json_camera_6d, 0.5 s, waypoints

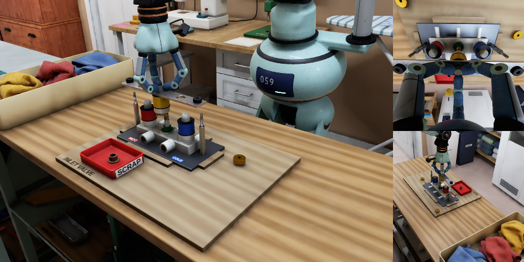R -81 -91 787, 4 89 46, 34 42 -84, 12, tips 0 -15 133, 12 7 133, -12 6 132. Base. Camera 436, -4 -88 -46
{"arm": {"position": [-0.081, -0.091, 0.787], "rotation": [0.939, -0.193, 0.285, 0.342, 0.420, -0.841], "gripper": 0.012, "thumb": [0.000, -0.015, 0.133], "index": [0.012, 0.007, 0.133], "middle": [-0.012, 0.006, 0.132]}, "base": [0.000, 0.000, 0.000]}

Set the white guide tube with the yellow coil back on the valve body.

{"arm": {"position": [-0.073, -0.084, 0.800], "rotation": [0.936, -0.201, 0.289, 0.349, 0.428, -0.834], "gripper": 0.000, "thumb": [0.000, 0.000, 0.121], "index": [-0.008, -0.005, 0.114], "middle": [0.006, -0.004, 0.116]}, "base": [0.000, 0.000, 0.000]}
